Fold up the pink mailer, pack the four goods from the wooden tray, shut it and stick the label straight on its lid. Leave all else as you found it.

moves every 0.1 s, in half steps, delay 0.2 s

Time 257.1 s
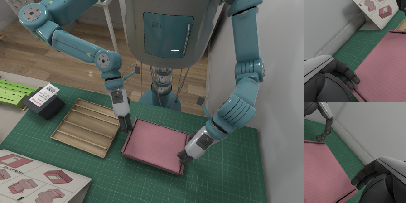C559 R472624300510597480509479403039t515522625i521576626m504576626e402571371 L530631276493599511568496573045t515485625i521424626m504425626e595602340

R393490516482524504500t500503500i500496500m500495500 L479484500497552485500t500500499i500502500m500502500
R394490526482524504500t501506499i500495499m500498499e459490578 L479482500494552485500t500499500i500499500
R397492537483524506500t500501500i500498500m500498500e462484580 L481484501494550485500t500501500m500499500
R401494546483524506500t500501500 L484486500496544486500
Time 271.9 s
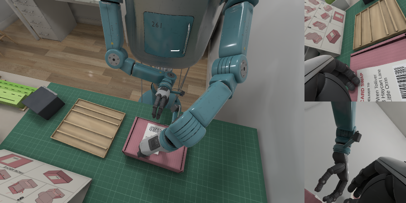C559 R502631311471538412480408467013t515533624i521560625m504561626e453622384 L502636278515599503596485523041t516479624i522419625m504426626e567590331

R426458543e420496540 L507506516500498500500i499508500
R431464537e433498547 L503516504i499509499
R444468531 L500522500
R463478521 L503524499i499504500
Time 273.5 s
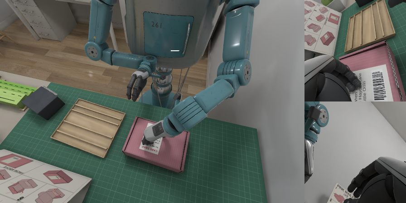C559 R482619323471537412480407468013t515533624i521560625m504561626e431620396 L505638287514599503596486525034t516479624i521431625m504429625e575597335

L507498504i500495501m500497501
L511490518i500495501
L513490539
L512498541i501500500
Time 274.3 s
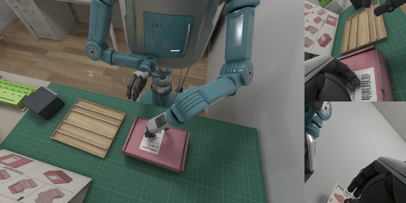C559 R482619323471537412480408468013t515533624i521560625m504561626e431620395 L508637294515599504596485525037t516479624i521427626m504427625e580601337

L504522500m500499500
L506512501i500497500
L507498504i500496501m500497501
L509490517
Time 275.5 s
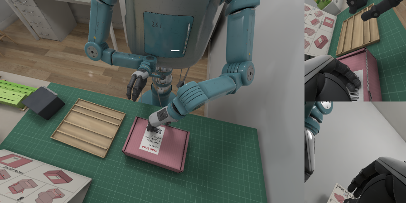C559 R482619323471537412480407468013t515533624i521560625m504561626e431620395 L509638301514599503596486525035t516479624i521430625m504429625e584604340

L506490501i500497501m500497501
L512466495i500497500
L522444485i500499500
L532444479m500501500
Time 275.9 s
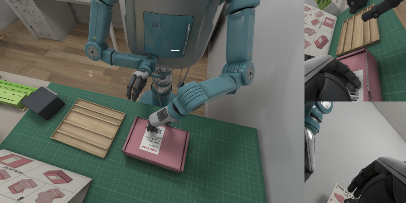C559 R482620323471537412480408468013t515533624i521560625m504561626e431620395 L510636301514599504596485525037t516479624i521428626m504427625e584603339

L536460477i500501500
L527478481i500501500
L512492491
L504498497
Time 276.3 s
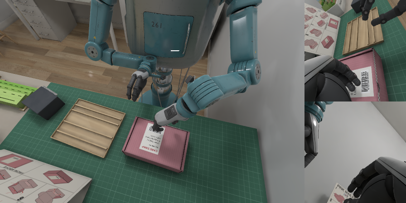C559 R482619323471537412480408468013t515533624i521560625m504561626e431620395 L516626296515599504596485525036t516479624i521427625m504428626e588599336

hold
L500500500
hold
hold
R502500501
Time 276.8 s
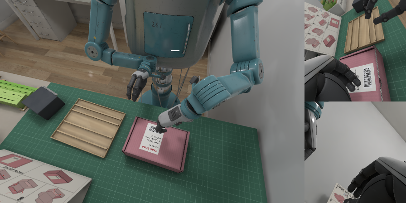C559 R482619323471537412480408468013t515533624i521560625m504561626e431620395 L517626296515599504596485525036t516479624i521428625m504428626e588598336

hold
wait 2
L475512511
L452524524
L436532533
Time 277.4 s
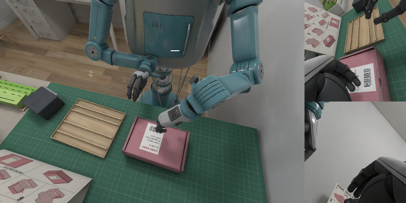C559 R482619323471537412480408468013t515533624i521560625m504561626e431620396 L517626296515599504596485525036t516479624i521428625m504428626e587599336

L436536533
L456540521
L481542510
R500500500 L494538503
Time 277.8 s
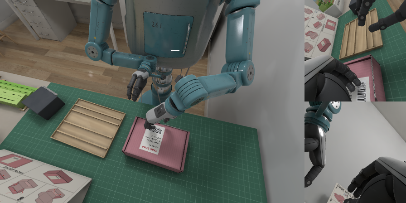C559 R482619323471537412480408468013t515533624i521560625m504561626e431620396 L503634302515599504596484525036t516479624i521428625m504428626e579602338

L500528500
L502520501m500498500
L504516500i500497501
L504504497i500496501m500496501
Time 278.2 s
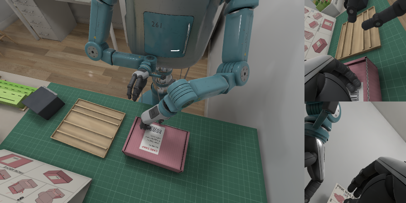C559 R482619323471537412480407468013t515533624i521560625m504561626e431620396 L502638303513599503596486525033t516479624i521431625m504431625e579604340

L502492488i500494501m500496501
L491488458m500496501
L481488436m500499500
L483498452i500501500m500501500
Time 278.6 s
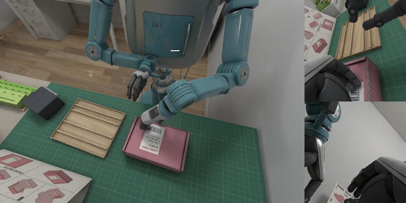C559 R482620323471537412480408468013t515533624i521560625m504561626e431620396 L502637299515599504596485525038t516479624i521426625m504426625e576602338

L495508481
L501518498
L501520503i500501500
L503520502
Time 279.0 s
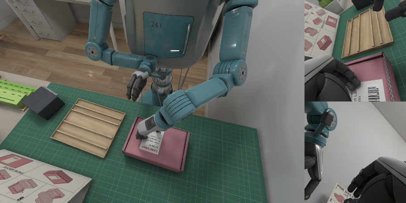C559 R482619323471537412480408468013t515533624i521560625m504561626e431620396 L499637293514599504596485525036t516479624i521428625m504428625e572599336

L503518502
L504506497
L501494489i501497501
L492488461m500498501
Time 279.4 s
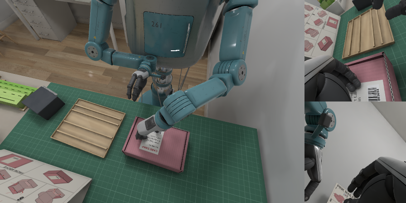C559 R482619323471537412480408468013t515533624i521560625m504561626e431620396 L499638293513599503596486525034t516479624i521430625m504429625e572599336

L482490437
L485498453
L494508483i499501500
L499518497
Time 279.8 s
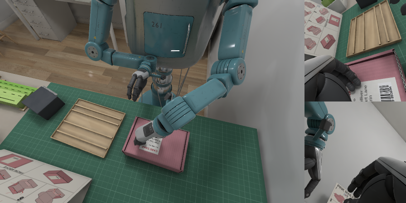C559 R482619323471537412480408468013t515533624i521560625m504561626e431620396 L496636283515599504596484524037t516479624i522427626m504427626e565592333

L500520500
L503520499i500499500m500499500
hold
L512506500i500497501
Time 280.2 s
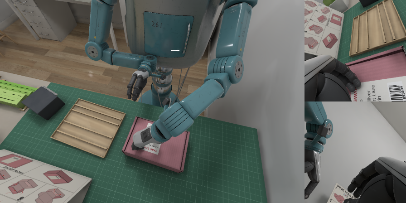C559 R482619323471537412480407468013t515533624i521560625m504561626e431620396 L495637283514599503596486524034t516479624i521430625m504430625e564592333

L524494495i500496501m500497501
L560490483i500497501
L585492474i500499500
L565502481i500501500
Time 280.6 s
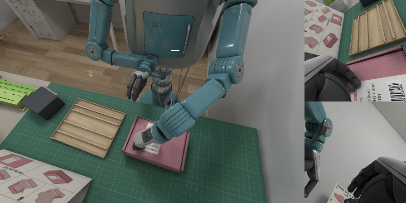C559 R482620323471537412480408468013t515533624i521560625m504561626e431620396 L501636281515599504596485525037t516479624i521427626m504427625e568592332

L524510493m500501500
L501518498
L498520499
L502520501i500498500m500499500
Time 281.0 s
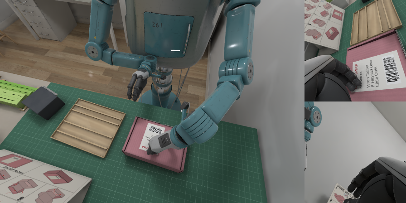C559 R482619323471537412480408468013t515533624i521560625m504561626e431620396 L509637278514599504596485525035t516479624i521430625m504429625e574593332

L505518503
L506506506i500496501m500497501
L508494514i500495501
L515492543m500498501e538514510
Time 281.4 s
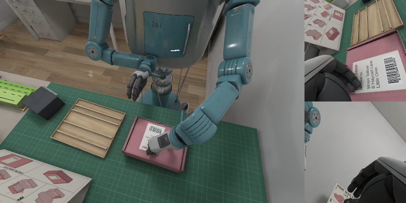C559 R482619323471537412480408468013t515533624i521560625m504561626e431620396 L509637279513599503596486525034t516479624i521430625m504429625e574594332

L521494565e554526519
L517502548i500501500m500501500
L505512519
L499518502
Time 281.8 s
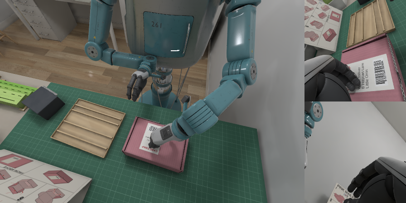C559 R482619323471537412480408468013t515533624i521560625m504561626e431620396 L513636288515599503596485525037t516479624i521426626m504427626e582598336

L498520499i500501500
L503520499
Lm500497500
Li500497501
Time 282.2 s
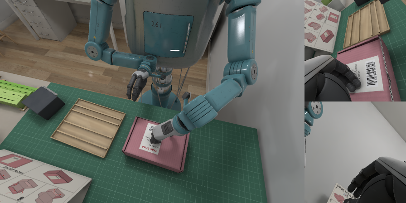C559 R482619323471537412480407468013t515533624i521560625m504561626e431620396 L512638289513599503596486525034t516479624i521430625m504430625e582599336

Li500496501m500496501
hold
Li500495501
Rt500497500i500504501m500503500 L506516501i500494501m500497501
Rt500492500i500509501m500508500 L507504504
Rt500487500i500514500m500513499 L508494514
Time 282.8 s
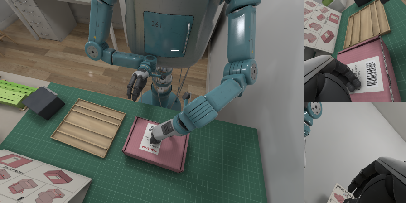C559 R482619323471537412480408468017t515531624i521563625m504563626e431620396 L512638289513599503596486525036t516479624i521429625m504428625e582599336

Rt500484500i500516500m500516500 L513492542i501496501m500498501
Rt500484500i500515500m500515500 L519494564i500499500m500501500
Rm500510500 L517502548i500502500
L506510517i500503500
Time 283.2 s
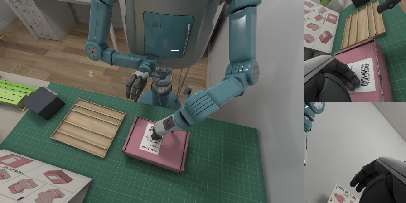C559 R482619323471537412480408468049t515515625i521579626m504579626e431620396 L515636296515599503596485525039t516479624i521424626m504426626e588602339

L500518500m500501500
L498520499
L502520501
L504516500i500498500
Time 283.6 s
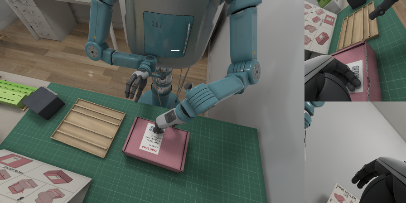C559 R482619323471537412480408468059t515510625i521584626m504584625e431620396 L515638299514599503596486525035t516479624i521429625m504429625e589603340

L504496500
L509474500t500503500i500494500m500495500
L526450498t500508500i500489500m500490500
L549440498t500513500i500486500m500486500
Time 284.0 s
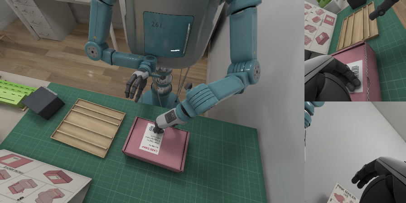C559 R482620323471537412480408468060t515509625i521584626m504584625e431620396 L517634299515599504596485525040t515481624i521425625m504425625e590602340

L569448495t500514500i500487500m500487500
L579456494i500493500
L584460494
L583462496
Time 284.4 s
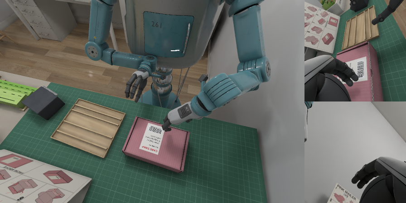C559 R482619323471537412480408468060t515509625i521584626m504584625e431620396 L532623298515599504596485525069t515495624i521411625m504411625e600598339

L570468498
L552476497
L529488498
hold
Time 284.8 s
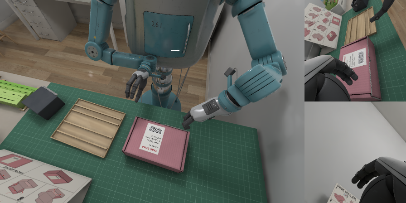C559 R482619323471537412480408468060t515509625i521584626m504584625e431620396 L544618297514599504596485525070t515496624i521411625m504411625e610594341

hold
hold
hold
hold
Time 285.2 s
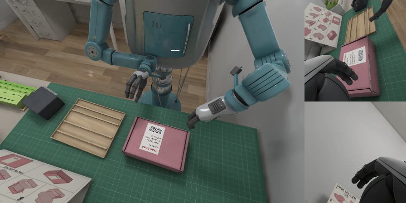C559 R482619323471537412480408468060t515509625i521584626m504584625e431620396 L546617297515599504596485525070t515496624i521411625m504411625e611594342

hold
hold
hold
hold
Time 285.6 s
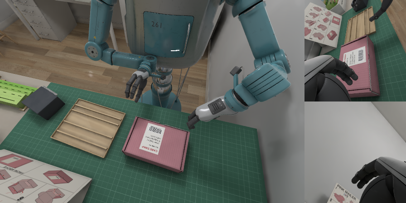C559 R482619323471537412480408468060t515509625i521584626m504584625e431620396 L546617297515599504596485525070t515496624i521411625m504411625e611594341

hold
hold
hold
hold
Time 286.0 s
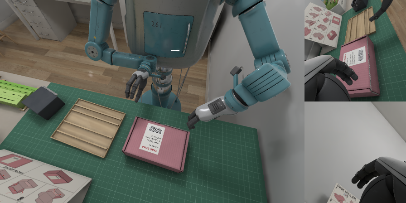C559 R482619323471537412480408468060t515509625i521584626m504584625e431620396 L546617297515599504596485525070t515496624i521411625m504411625e611594341

done
